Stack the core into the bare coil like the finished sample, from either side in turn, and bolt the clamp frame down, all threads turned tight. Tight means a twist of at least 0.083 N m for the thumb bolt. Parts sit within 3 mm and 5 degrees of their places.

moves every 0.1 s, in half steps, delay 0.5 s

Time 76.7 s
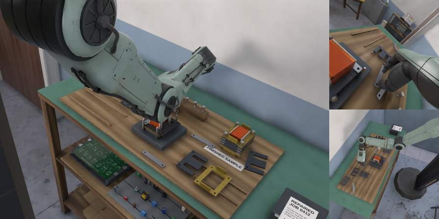C536 R516673498500600500415500553015t519532649i520580650m508552590r487548580e503611411

R494498510493500504500t500499500i500501500
R490496517486500508500t500495500i499505500
R491496519484500509500t500492500i499508500
R490498515486500508500t500490500i499510500
Rt501489500i500511500
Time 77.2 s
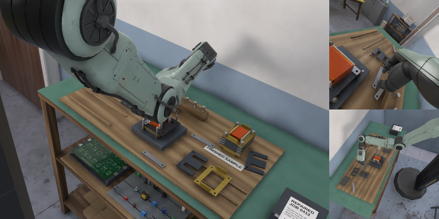C536 R516669498500600500415500553015t519532649i520580650m508552590r487548580e503611411

R499498502t500489500i500511500
Rt500488500i500511500
Rt500490500i500509500
R500502500
R500516500
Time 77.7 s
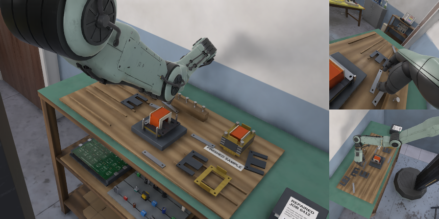C536 R514669501493599488415500553029t519523649i519590650m508552590r487548580e506600421

R499532498
R499536498
R500532500
R501522502
R500516500
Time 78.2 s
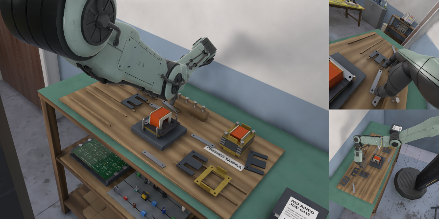C536 R514669501493599488415500553051t520508649i519604650m508552590r487548580e506600421

R499516498
hold
Ri499501499
hold
hold
